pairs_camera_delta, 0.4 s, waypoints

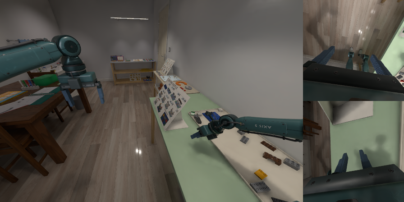R 264 211 605, -42 57 71, 88 6 47, 36. L -274 3 432, 0 86 51, 98 -9 16, 110. Base. Camera 566, 0 -86 -51

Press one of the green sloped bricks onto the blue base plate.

R: position x=+118 y=+25 z=-49 rotation rx=-17.2 ry=+15.1 rz=-14.0 | L: position x=+0 y=-1 z=+0 | base forward=+0 left=+0 turn_left=+0.0
